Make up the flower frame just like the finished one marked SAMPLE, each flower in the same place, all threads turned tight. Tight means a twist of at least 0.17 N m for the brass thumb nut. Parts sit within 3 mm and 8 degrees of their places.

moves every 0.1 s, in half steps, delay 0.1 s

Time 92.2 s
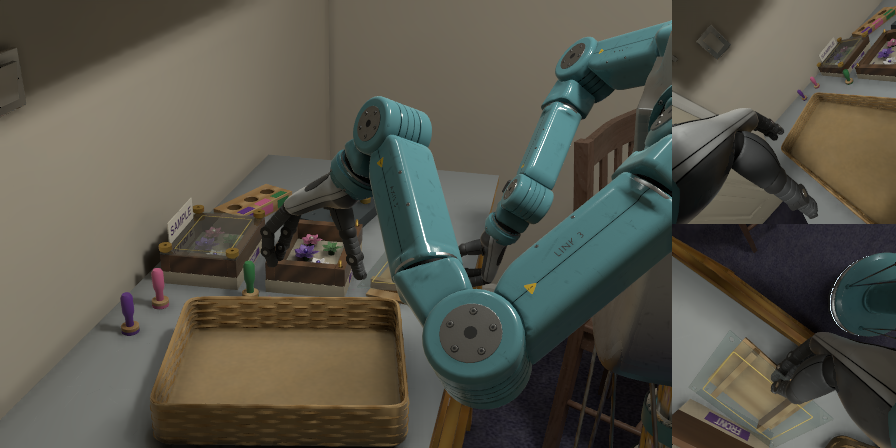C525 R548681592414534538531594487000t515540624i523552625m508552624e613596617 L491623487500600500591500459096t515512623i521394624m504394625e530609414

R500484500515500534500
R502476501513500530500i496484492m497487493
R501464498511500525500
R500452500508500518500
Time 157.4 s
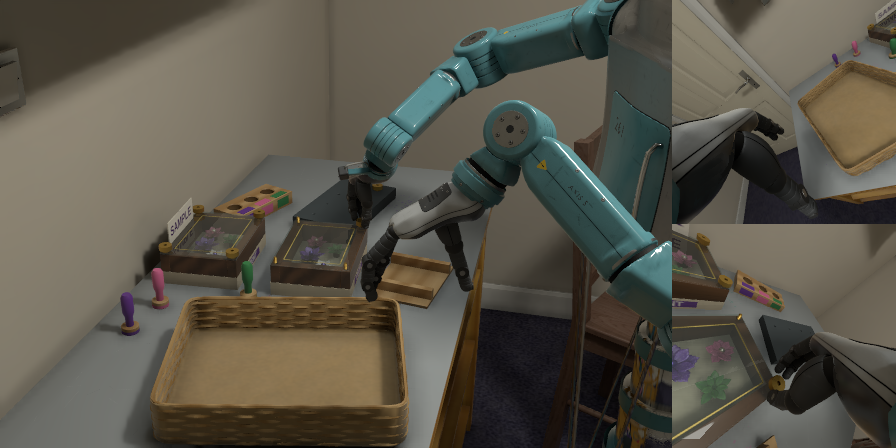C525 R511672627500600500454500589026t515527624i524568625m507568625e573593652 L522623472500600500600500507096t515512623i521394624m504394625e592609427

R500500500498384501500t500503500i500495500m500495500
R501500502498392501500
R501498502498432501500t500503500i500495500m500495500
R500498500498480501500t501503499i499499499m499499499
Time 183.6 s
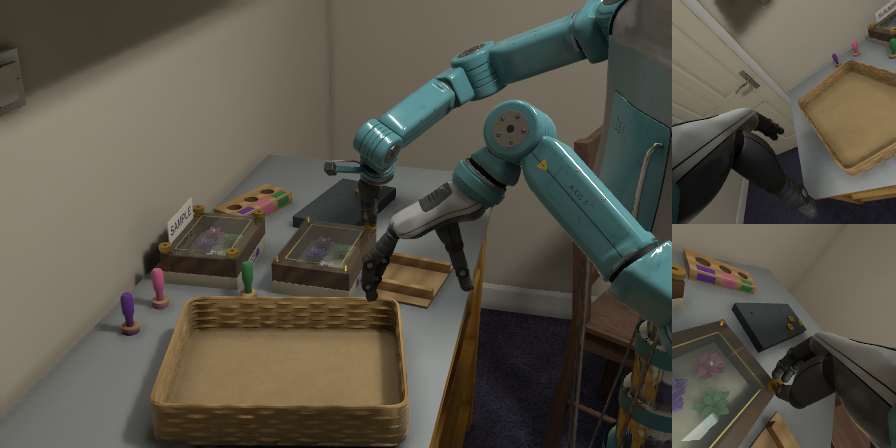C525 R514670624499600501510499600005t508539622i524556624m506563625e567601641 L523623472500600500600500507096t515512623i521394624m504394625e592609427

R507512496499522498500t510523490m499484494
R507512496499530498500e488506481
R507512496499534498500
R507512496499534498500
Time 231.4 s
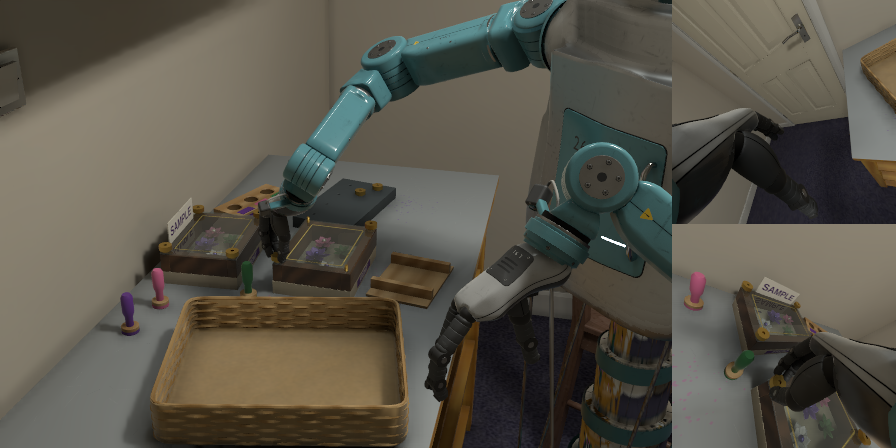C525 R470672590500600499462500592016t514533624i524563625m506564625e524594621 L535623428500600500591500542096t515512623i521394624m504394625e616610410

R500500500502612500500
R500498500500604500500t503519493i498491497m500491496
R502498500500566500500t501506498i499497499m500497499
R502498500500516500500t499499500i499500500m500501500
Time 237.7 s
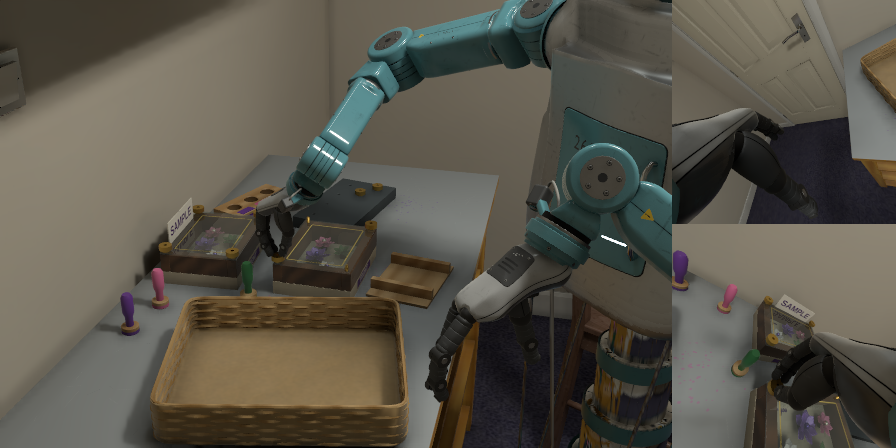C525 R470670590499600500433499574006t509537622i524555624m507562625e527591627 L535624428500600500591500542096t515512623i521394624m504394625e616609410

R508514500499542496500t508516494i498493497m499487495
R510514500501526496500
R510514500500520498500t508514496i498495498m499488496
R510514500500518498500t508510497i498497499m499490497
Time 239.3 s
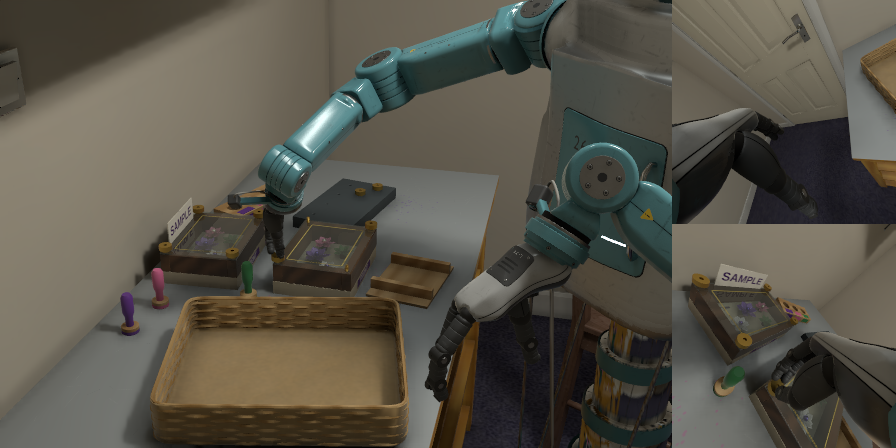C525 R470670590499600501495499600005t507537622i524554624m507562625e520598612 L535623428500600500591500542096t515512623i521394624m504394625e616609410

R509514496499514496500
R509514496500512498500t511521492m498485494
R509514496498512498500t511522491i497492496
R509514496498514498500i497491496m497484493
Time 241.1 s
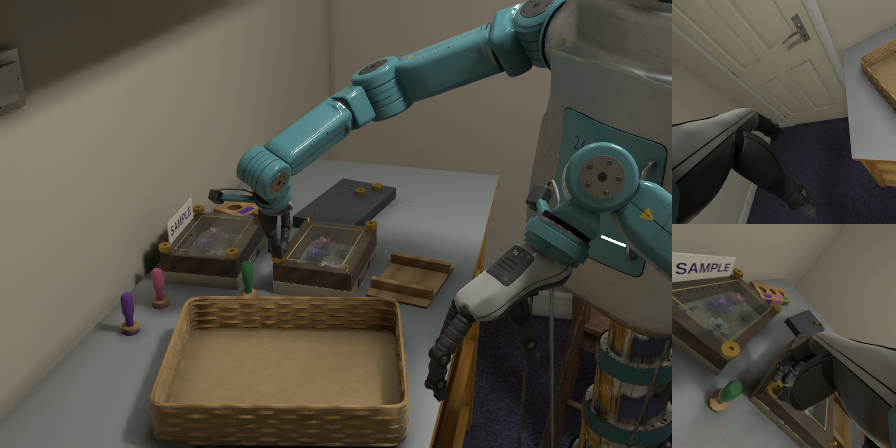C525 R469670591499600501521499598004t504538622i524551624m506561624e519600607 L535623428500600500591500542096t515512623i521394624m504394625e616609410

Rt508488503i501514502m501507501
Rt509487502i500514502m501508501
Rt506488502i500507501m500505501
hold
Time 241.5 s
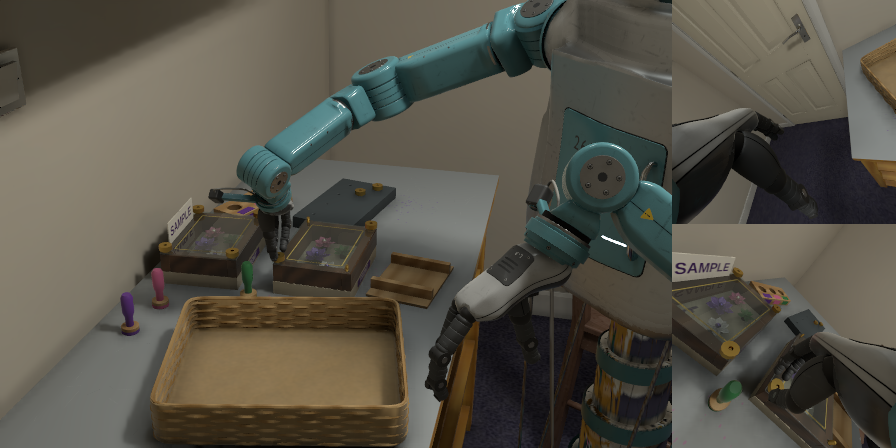C525 R470670591499600501522499598026t515527624i524567625m507568625e519600607 L535623428500600500591500542096t515512623i521394624m504394625e616609410

Rt500499500
Rt498502500m500499500
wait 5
R500502500
hold
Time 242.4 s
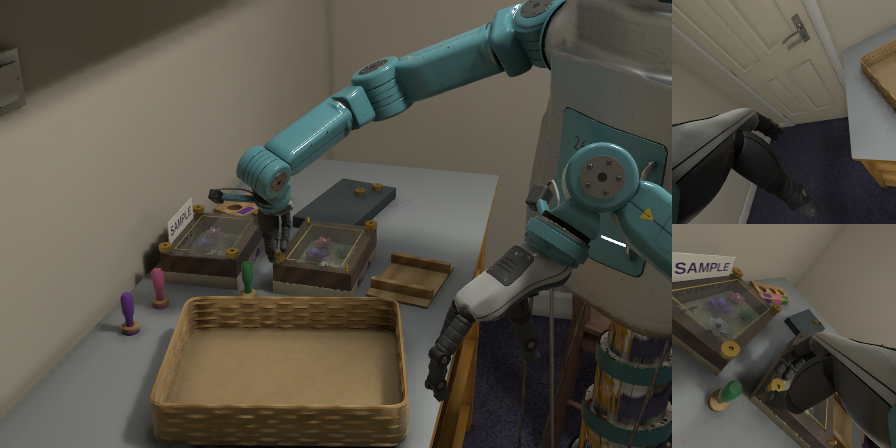C525 R469670591499600501522499598028t515525625i524568626m506568625e519600607 L535623428500600500591500542096t515512623i521394624m504394625e616609410

hold
hold
R500476502500500498500t500496500i500504500m500505500
R504456511499498496500
R517462544500494498500
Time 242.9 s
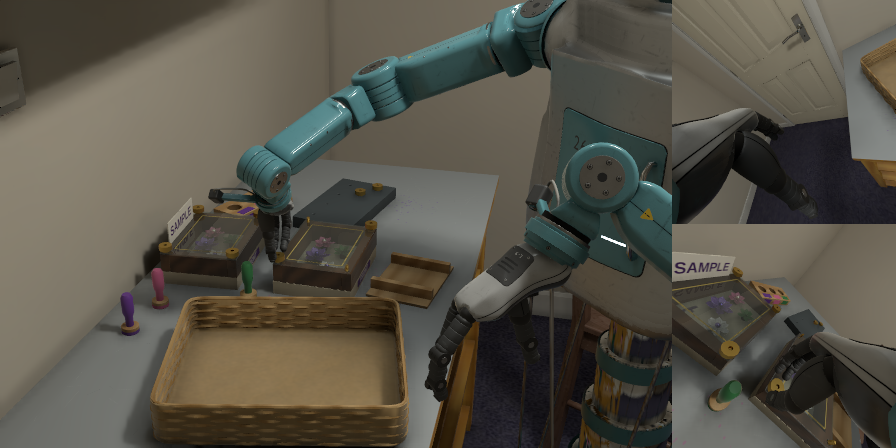C525 R470669591499600501522499598029t515525625i524569626m506568625e519599608 L535623428500600500591500542096t515512623i521394624m504394625e616609410

R532484577500490500500
R540496596500486500500
R543498602500486498500
R543500602500486498500
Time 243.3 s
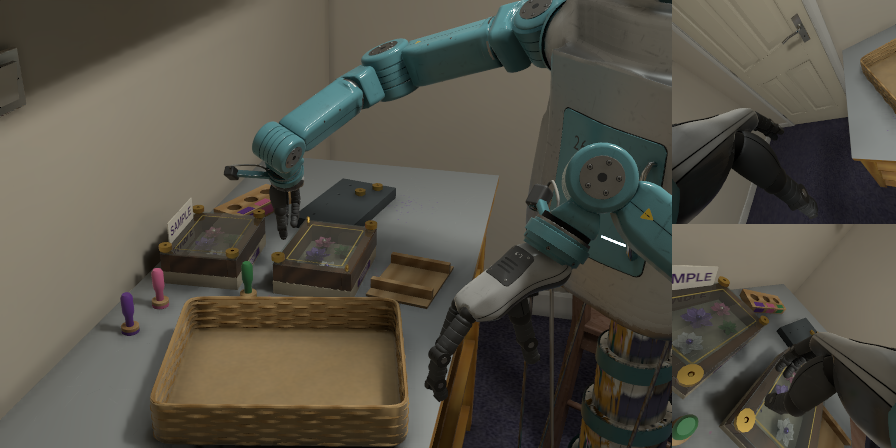C525 R475664605499600501515499599036t515521625i524572626m506572625e525594623 L535623428500600500591500542096t515512623i521394624m504394625e616609410

R543500602500486500500
R543500604500486500500
R543500604500486500500
R543500602500486498500
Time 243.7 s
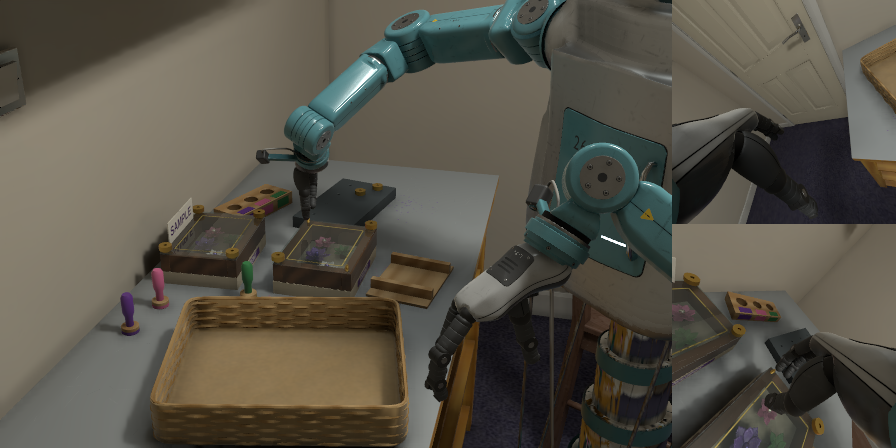C525 R484664627500600501504499600036t515521625i524572626m506572625e536584639 L535623428500600500591500542096t515512623i521394624m504394625e616609410

R543500602500486498500
R543504602498488500500
R543510602498486500500
R541514602500486500500
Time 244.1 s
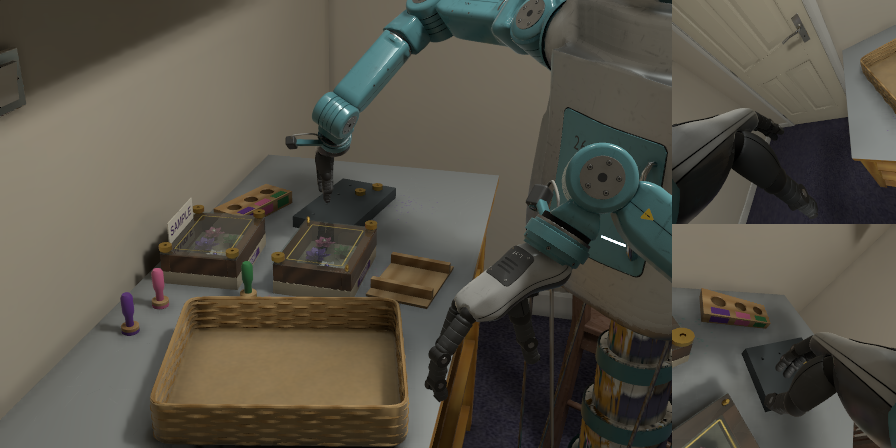C525 R494664648500600500494500600036t515521625i524572626m506572625e547571647 L535623428500600500591500542096t515512623i521394624m504394625e616609410

R541516602500486500500
R541516602500486500500e524474509
R542516600500486500500e520486508
R542518598500486502500
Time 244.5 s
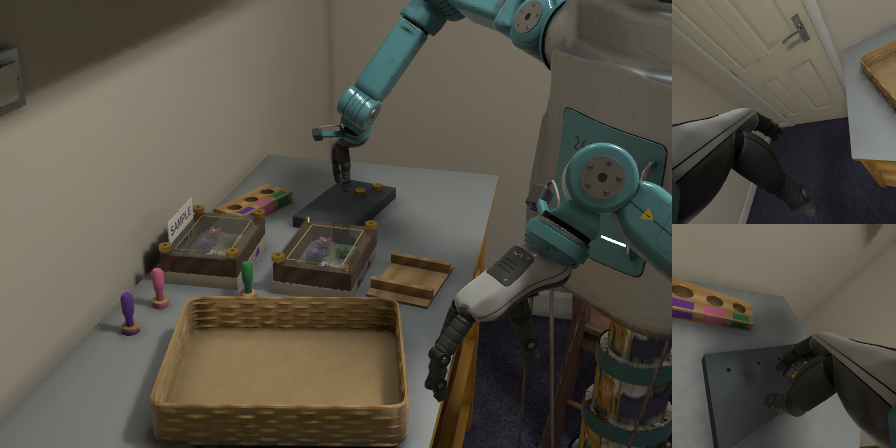C525 R503668670500600500483500599036t515521625i524572626m506572625e553563650 L535623428500600500591500542096t515512623i521394624m504394625e616609410

R539518594500488502500
R528522570500492500500
R516524540502494500500
R507516517
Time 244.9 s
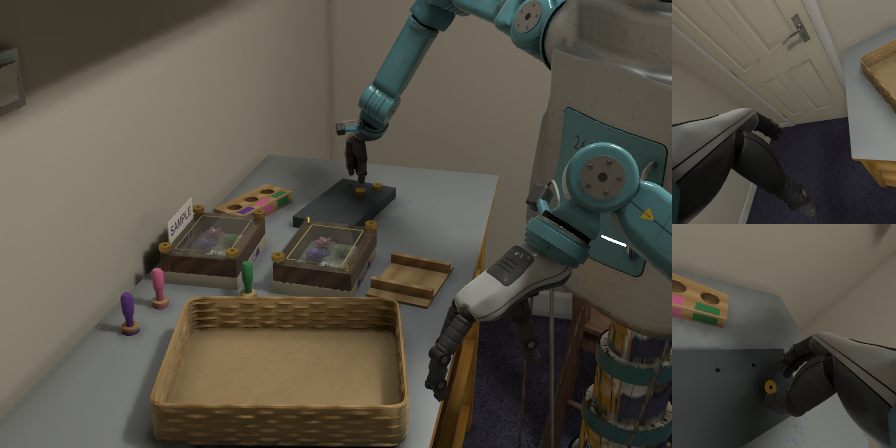C525 R511672689500600499475500597036t515521625i524572626m506572625e554563651 L535623428500600500591500542096t515512623i521394624m504394625e616609410

hold
hold
hold
hold
hold
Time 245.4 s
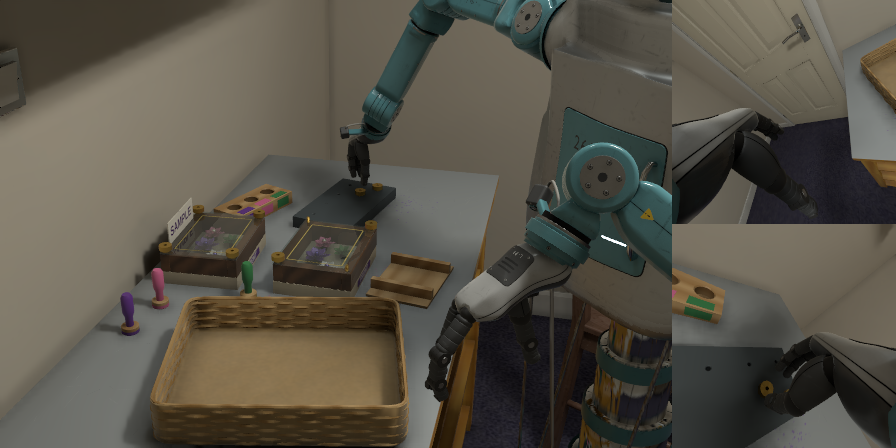C525 R512674691500600501474499596036t515521625i524572626m506572625e553565651 L535623428500600500591500542096t515512623i521394624m504394625e616609410

R498502498
hold
hold
hold
R502512498498502500500
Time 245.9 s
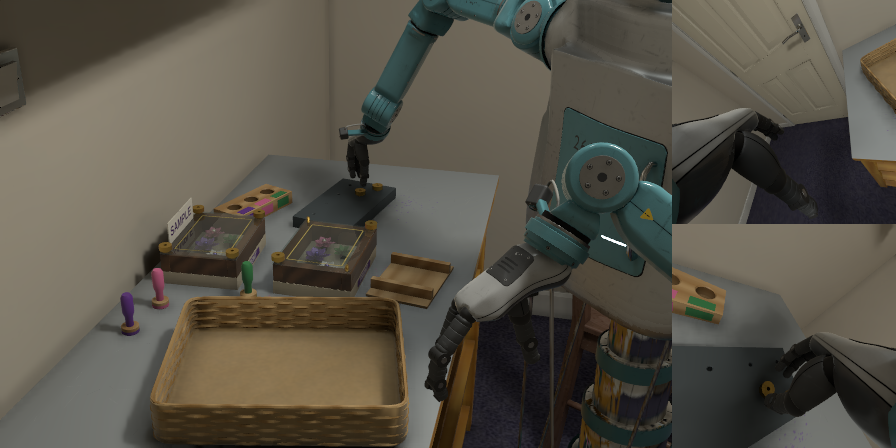C525 R511674691500600501474499596036t515521625i524572626m506572625e553565651 L535623428500600500591500542096t515512623i521394624m504394625e616609410

R502524498
R500530498
R500526500
R500522500
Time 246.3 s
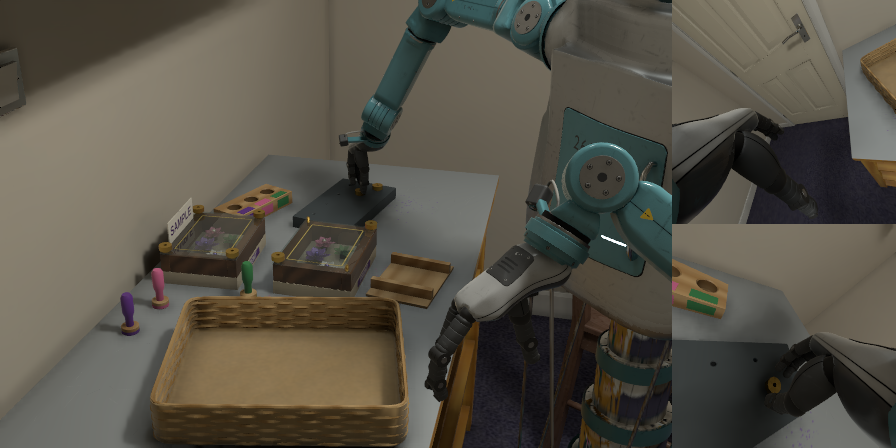C525 R511679690500600499474501597036t515521625i524572626m506572625e552568650 L535623428500600500591500542096t515512623i521394624m504394625e616609410

R500520500
R500512500
hold
hold
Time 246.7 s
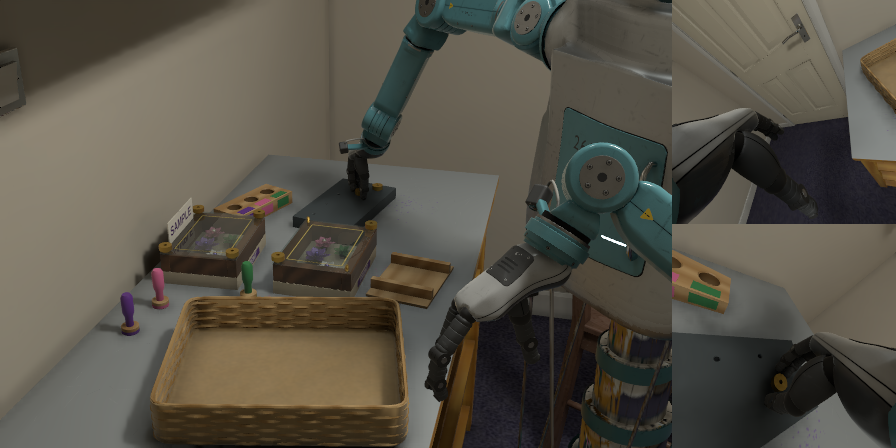C525 R511682690500600500474500597036t515521625i524572626m506572625e550572649 L535623428500600500591500542096t515512623i521394624m504394625e616609410

Rt500504500i500497500m500497500
Rt500507500i500494500m500495500
Rm500495500
Rt500505500i500494500m500495500
Rt500505500i500494500m500495500
Rt500504500i500494500m500494500
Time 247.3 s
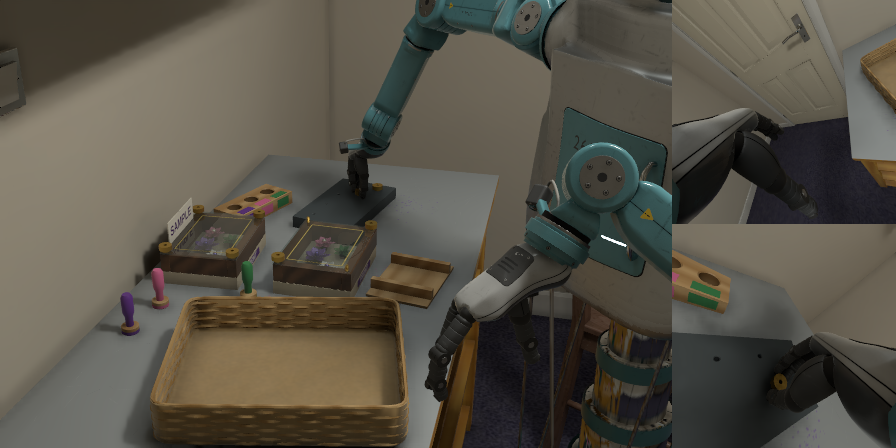C525 R511682690500600500474500597024t515528625i524566626m506567626e550572649 L535623428500600500591500542096t515512623i521394624m504394625e616609410

Rt500500499m500497500
Rt500508497i499496498m500496498
Rt501517494i498493497m500494496
Rt502524492i498491496m499491495
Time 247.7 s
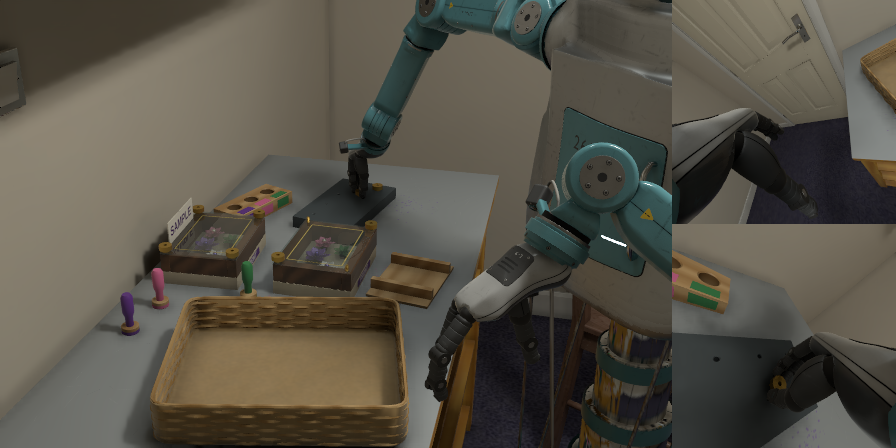C525 R511682690500600500474500597019t515528624i524561626m506564626e550572649 L535623428500600500591500542096t515512623i521394624m504394625e616609410

Rt502522493
hold
Rm500490496
Rt502519493
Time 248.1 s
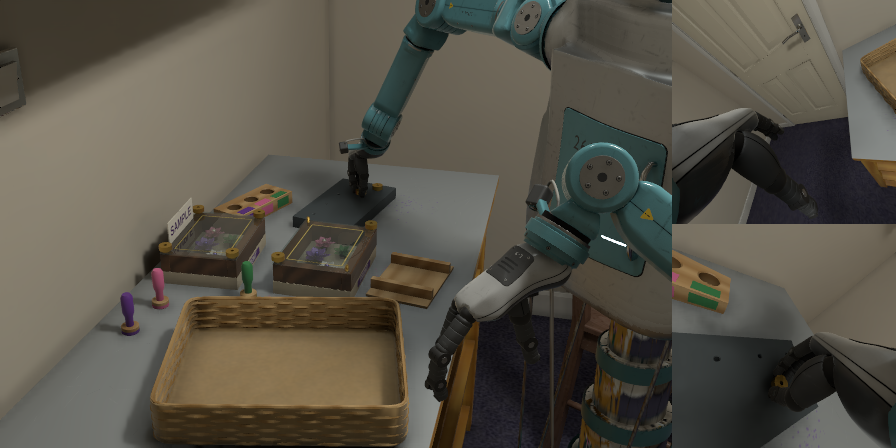C525 R511682690500600500474500597016t515532624i524561625m505564625e550572649 L535623428500600500591500542096t515512623i521394624m504394625e616609410

hold
hold
hold
hold
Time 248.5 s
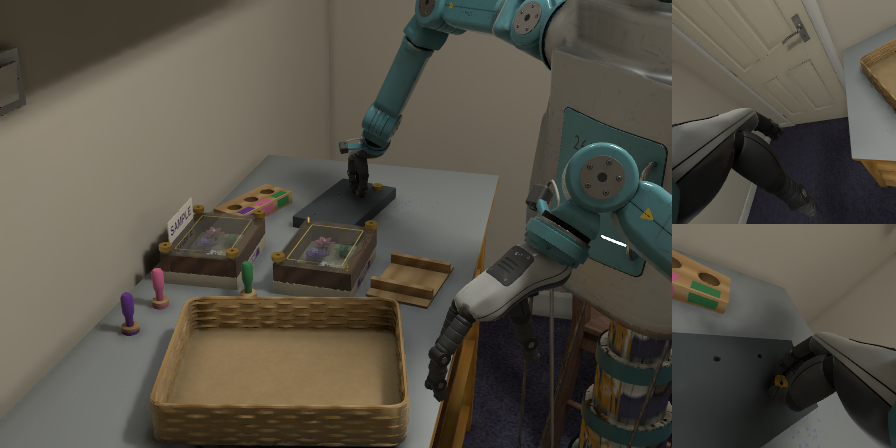C525 R511682690500600500474500597016t516532624i524561625m506564625e550572649 L535623428500600500591500542096t515512623i521394624m504394625e616609410

hold
R500500502
hold
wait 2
R500476500
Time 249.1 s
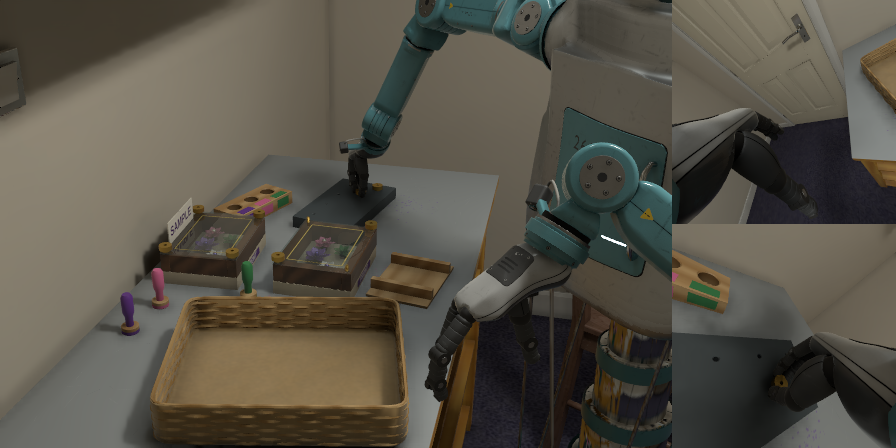C525 R511682691500600500474500597016t516532624i524561625m506564625e550572649 L535623428500600500591500542096t515512623i521394624m504394625e616609410

R500454498500500498500
R495442487500496498500t500519494
R487446474500490500500
R480462459500478500500
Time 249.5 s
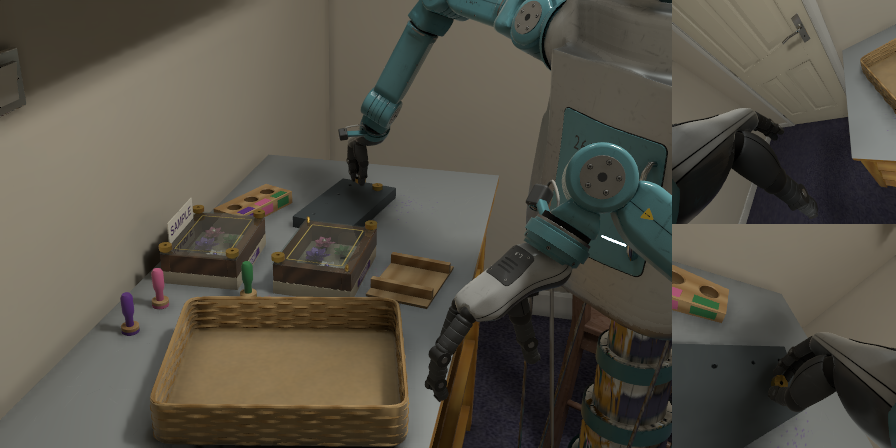C525 R511673689500600500472500596016t516532624i524561625m506564625e553565650 L535623428500600500591500542096t515512623i521394624m504394625e616609410

R473480448500468500500
R469488439500464500500
R466490433500462500500
R465488429498462500500
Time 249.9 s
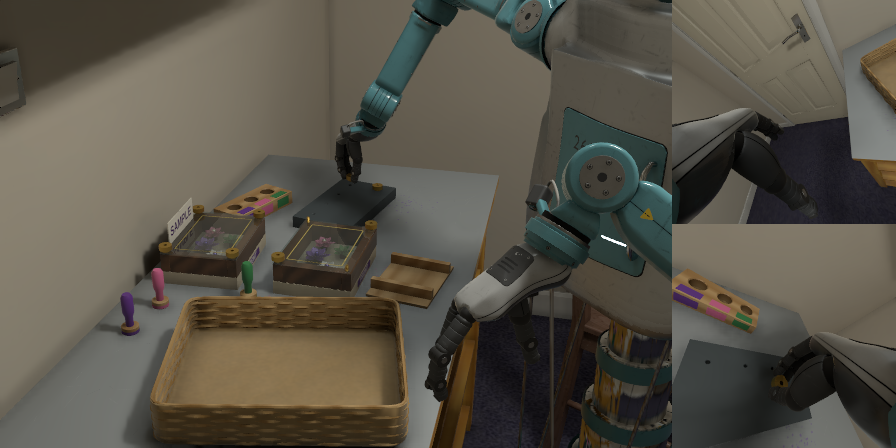C525 R505668677501600500451500587016t515532624i524561625m506564625e556560651 L535623428500600500591500542096t515512623i521394624m504394625e616609410

R465488429498462500500
R466488431500464500500
R466490431500464500500
R465490429498462500500
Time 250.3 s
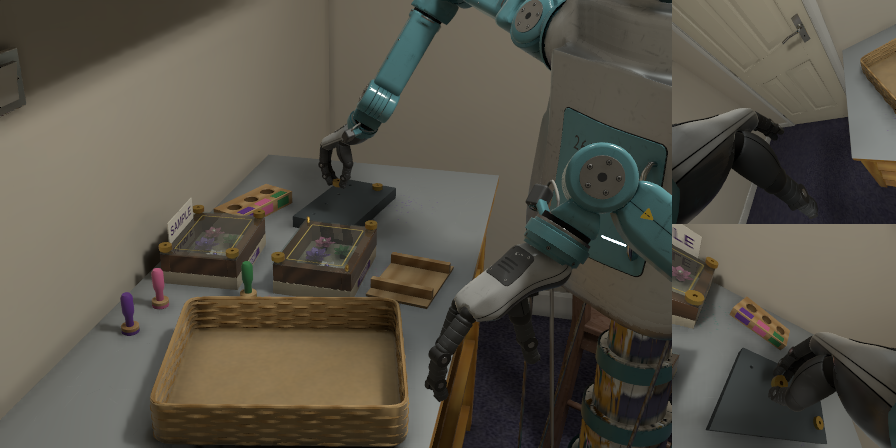C525 R497666662500600501429500571016t515532624i524561625m506564625e556558651 L535623428500600500591500542096t515512623i521394624m504394625e616609410

R465490429498462500500
R466490431500462500500
R466492431500462500500
R469496435500464500500
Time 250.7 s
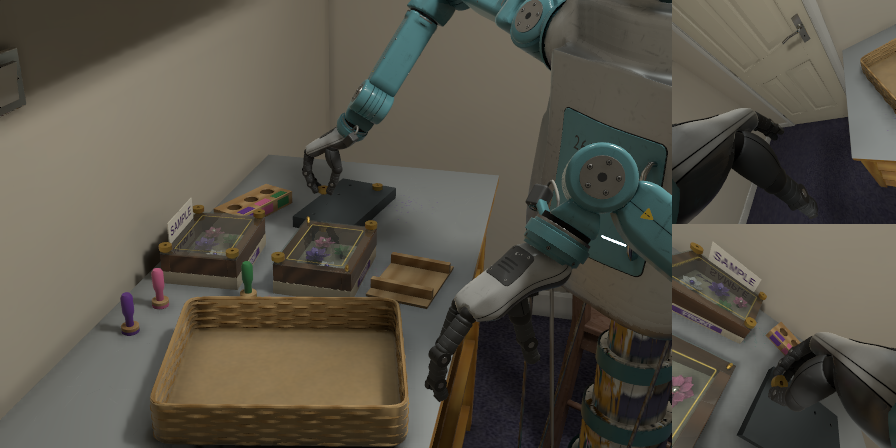C525 R490664648500600501412500548016t515532624i524561625m506564625e555559651 L535623428500600500591500542096t515512623i521394624m504394625e616609410

R472500440500466500500
R476502452498474500500
R483504465498484500500
R490504482500492500500
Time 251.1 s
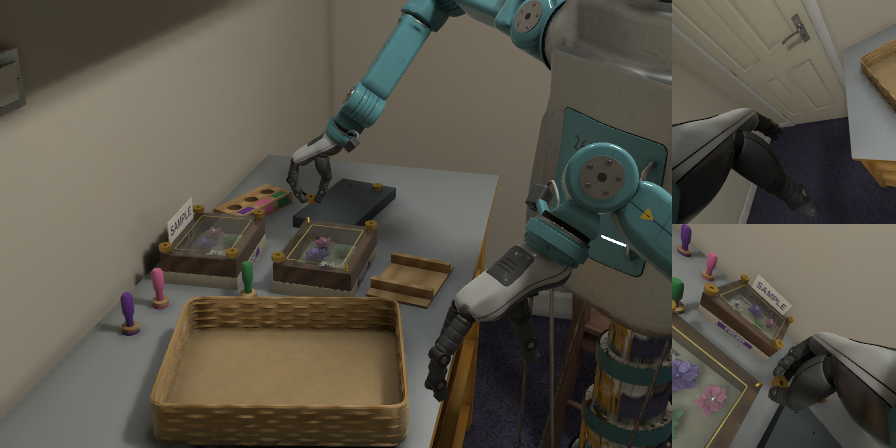C525 R484664636500600500404500528016t515532624i524561625m506564625e553562650 L535623428500600500591500542096t515512623i521394624m504394625e616609410

hold
hold
hold
R500502500
R500506498
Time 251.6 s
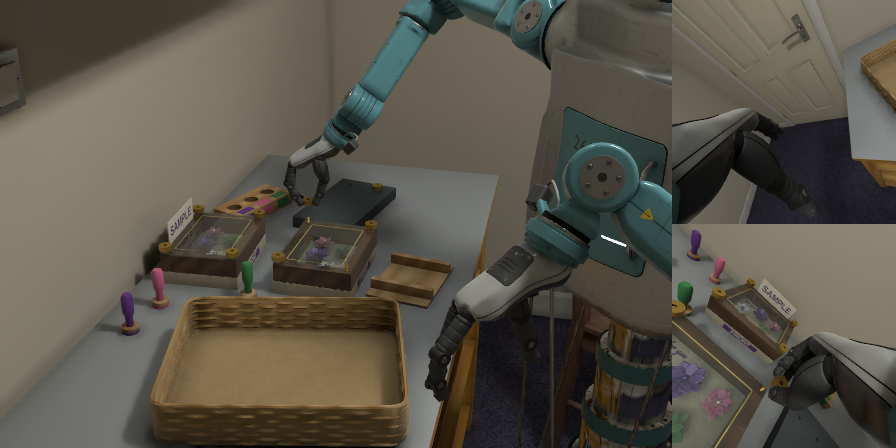C525 R484664635500600501403500526016t515532624i524561625m506564625e552563650 L535623428500600500591500542096t515512623i521394624m504394625e616609410

R501508496498500500500
R501510496
R501510496
R499510496
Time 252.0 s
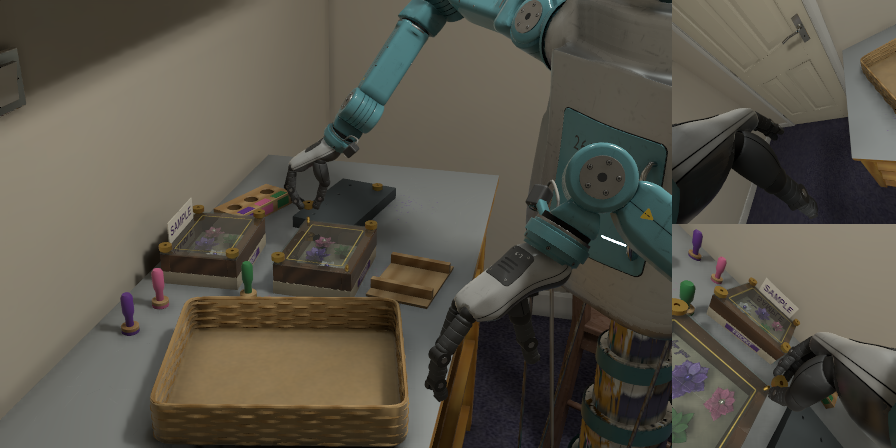C525 R484666634500600500403500526016t515532624i524561625m506564625e552564650 L535623428500600500591500542096t515512623i521394624m504394625e616609410

R499510496
R500510498
R500510498
R500512498
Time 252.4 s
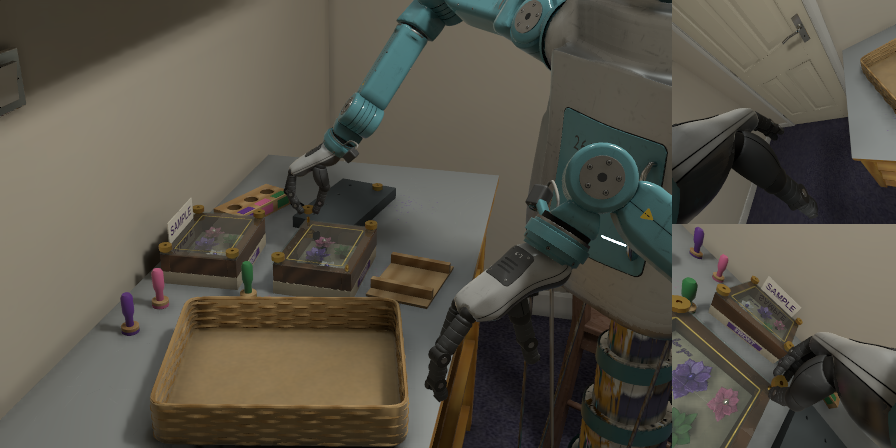C525 R484668633500600500403500526016t515532624i524561625m506564625e551566649 L535623428500600500591500542096t515512623i521394624m504394625e616609410

R502512500
R502510500
R500510500
R500512500
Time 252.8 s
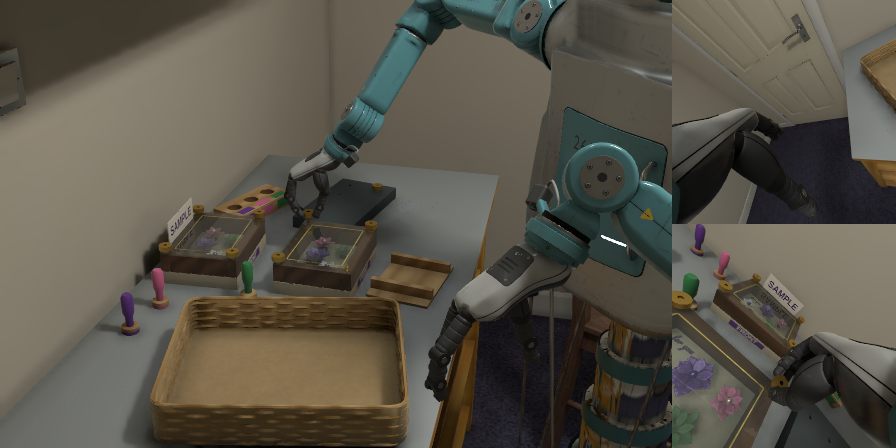C525 R484670633500600500403500526016t515532624i524561625m506564625e550567649 L535623428500600500591500542096t515512623i521394624m504394625e616609410

R500510500
hold
hold
R498502500500546500500
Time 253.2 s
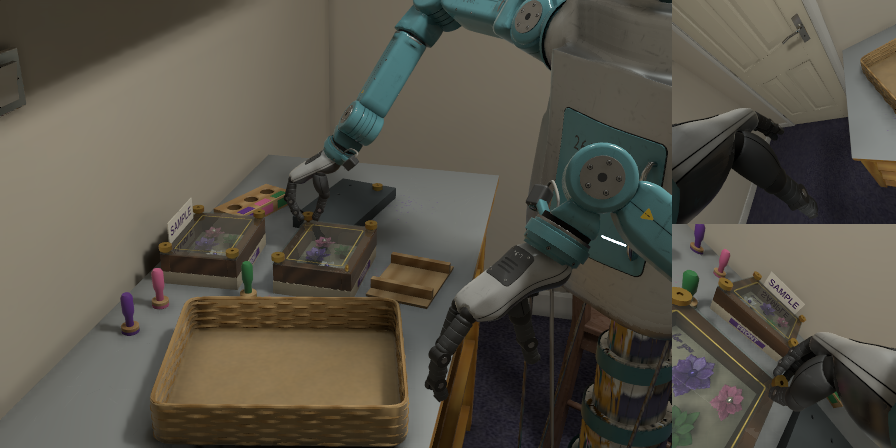C525 R484672633500600500403500526016t515532624i524561625m506565625e549568649 L535623428500600500591500542096t515512623i521394624m504394625e616609410

R498502498500594500500
R498502500500612500500
R498502500500614500500
R498502502500614500500
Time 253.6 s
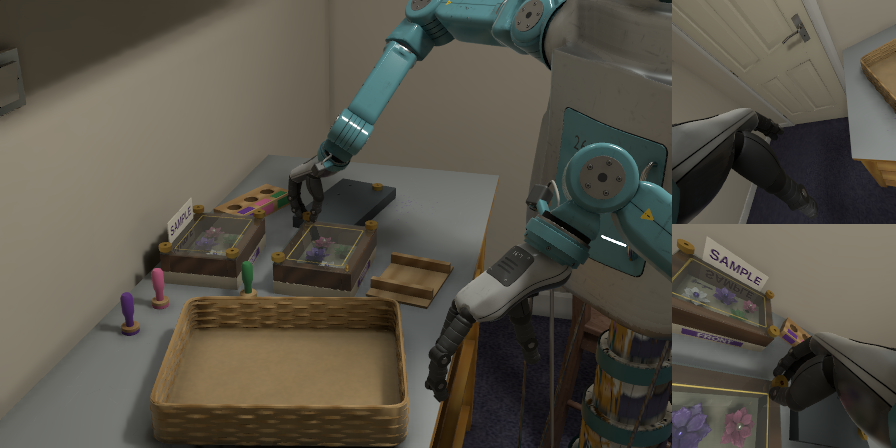C525 R483672633499600499437500578016t514532624i524560624m506565625e546575647 L535623428500600500591500542096t515512623i521394624m504394625e616609410

R498502502502614500500
R498502502502616498500e451554449
R498502502500616498500
R500502502500614500500
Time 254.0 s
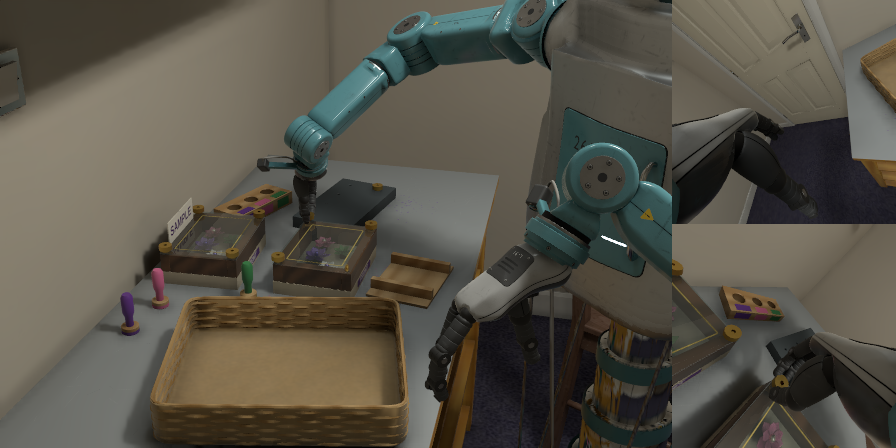C525 R482672634499600500516500599016t514532624i524560624m506565625e536587638 L535624428500600500591500542096t515512623i521394624m504394625e616609410

R502502502500606500500t502515495i499495499m500491497
R502502500500568500500t501505499i500498500m500497499
R502502500500518500500t500499500i500501500m500501500
R502500500500458500500t499499500m500501500
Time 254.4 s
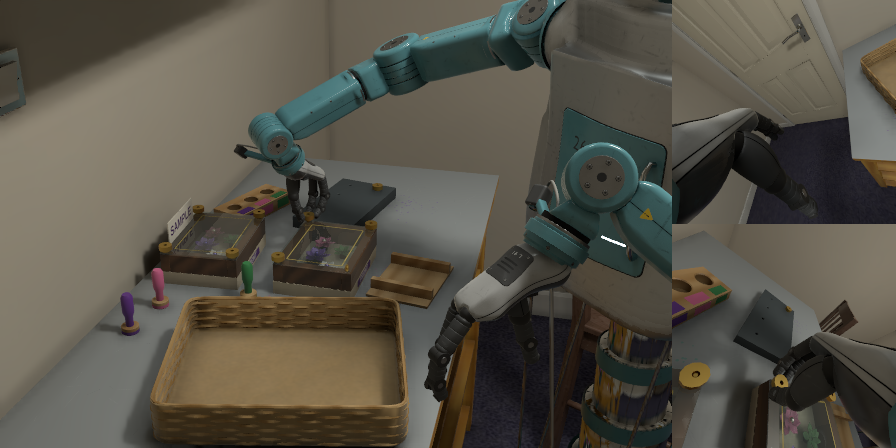C525 R482672634499600500569500572017t515531624i524561625m506565625e529594628 L535623428500600500591500542096t515512623i521394624m504394625e616610410

R502500498500412500500t499498500i500502500m500502500
R504500497502390500500t499498500i500502500m500502500
R504498499500388500500t500497500i500503500m500504500
R504498499500388500500m500502500
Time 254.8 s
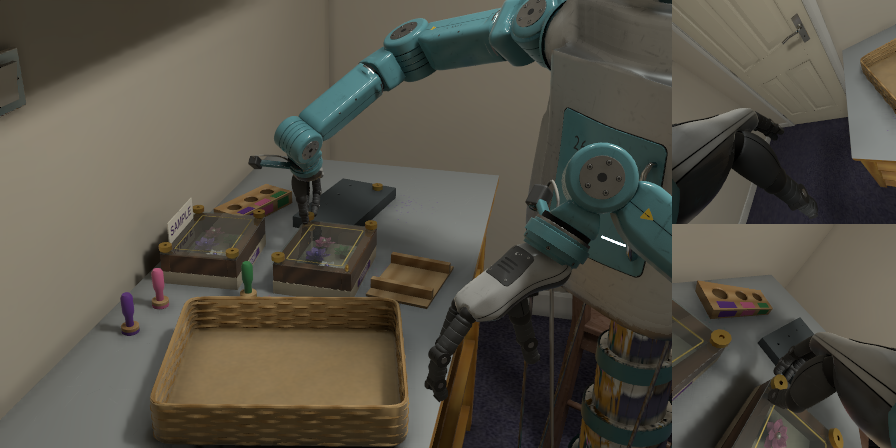C525 R483672634500600500503500600024t514528624i524564625m506568625e537587639 L535623428500600500591500542096t515512623i521394624m504394625e616610410

R502498500500388500500m500500499
R502498500498388500500t500498500i500502500m500499500
R502498502498388500500t501504500i500498500m500498500
R500498502498386500500t501505500i500496500m500496500
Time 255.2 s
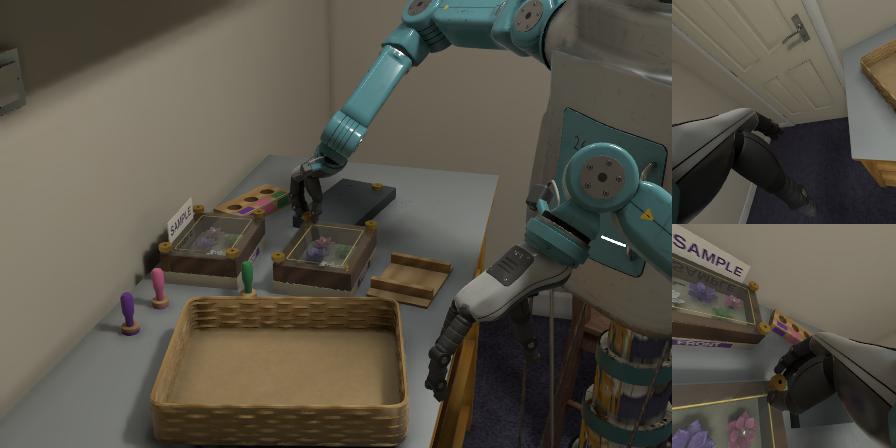C525 R484672634500600500436500577026t514526624i524566625m506568625e544577645 L535623428500600500591500542096t515512623i521394624m504394625e616610410

R500498502498394500500m500496500
R500498502500434500500t500503500i500502500m500496500
R500500502500482500500t500500499i499500500m500501500
R496500501498542500500t501507498i499494499m500497499
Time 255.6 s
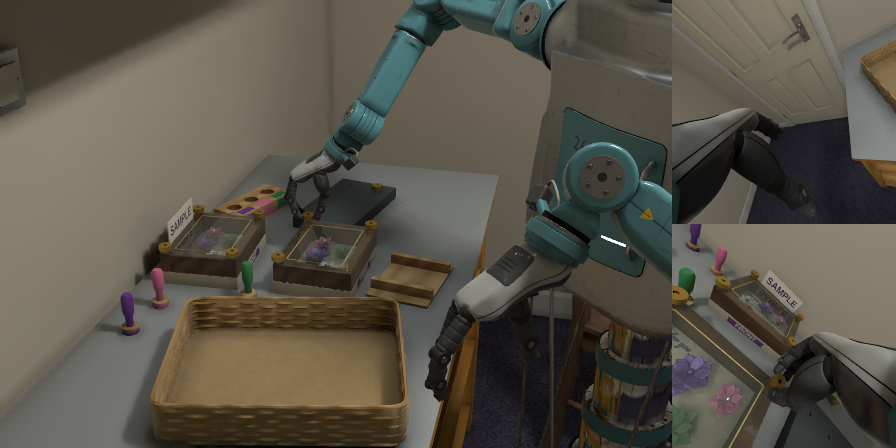C525 R484671634500600501404500527020t515531624i524566625m506565625e549568649 L535623428500600500591500542096t515512623i521394624m504394625e616610410

R496500499498590500500t501514496i498490498m500494498
R498500500500612500500t501516495m500493497
R498500500500614500500t502517494i499492497m500493497
R498500502502614500500t503519494i499490497m500492497e456560464
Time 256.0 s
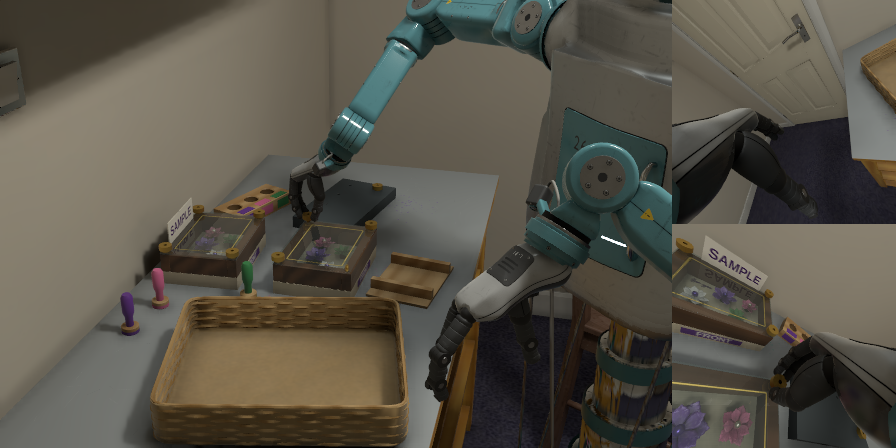C525 R483671633500600499437501578017t514532624i524563625m506564625e546574647 L535623428500600500591500542096t515512623i521394624m504394625e616610410

R498500502502616500500
R498500500502616500500t503519493i498490497
R500500502502614500500
R500500502500612500500
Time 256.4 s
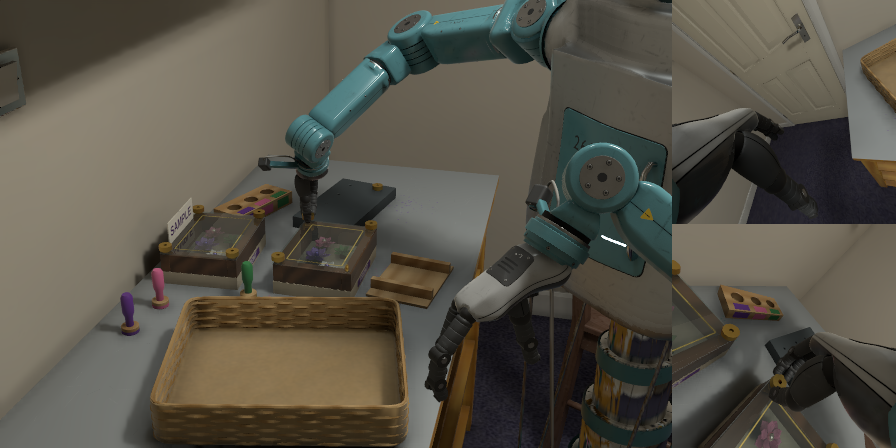C525 R483671633499600500517500599016t514532624i524563625m506564625e537586638 L535623428500600500591500542096t515512623i521394624m504394625e616609410

R500500500500604500500t503515496i498493498m500494498
R502500500502566498500t501505499i499498499m500498499
R502500500502518498500t500499500i500501500m500501500
R502500500500458500500t499499500m500502500e511480522
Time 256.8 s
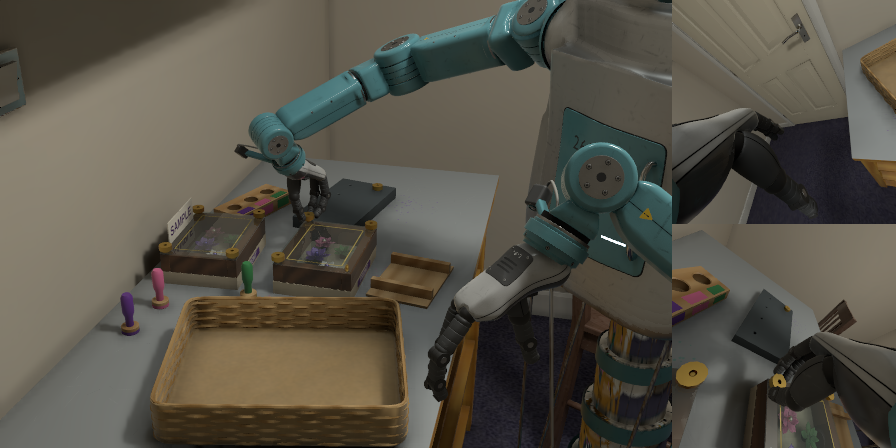C525 R483671634500600500570500571018t515531624i524563625m507564625e530594629 L535623428500600500591500542096t515512623i521394624m504394625e616609410

R502500500500410502500t499499500i500501500m500502500
R502500502500388500500t499498500i500502500m500503500
R502500500500384500500t499497500i500503500m500503500
R500500500498386500500t500497499m500501500
